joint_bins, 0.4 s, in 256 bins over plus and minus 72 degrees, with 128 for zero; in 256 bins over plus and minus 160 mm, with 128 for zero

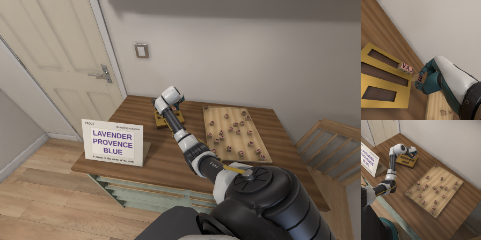R joints 36 18 74 -19 -75 26, 585 -483 947, -3 -30 -95, 79 -60 16, 9, tips 15 30 124, 15 63 125, 7 44 63, -10 43 56, -22 42 51. Torso joints 364. Base. Head -40 42. Camera 69 -58 1470, 55 -47 -69, -64 -77 2

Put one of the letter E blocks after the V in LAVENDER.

135 122 115 129 145 117 0 128 128 128 128 128 128 128 128 128 128 128 128 128 128 128 128 128 128 128 128 128
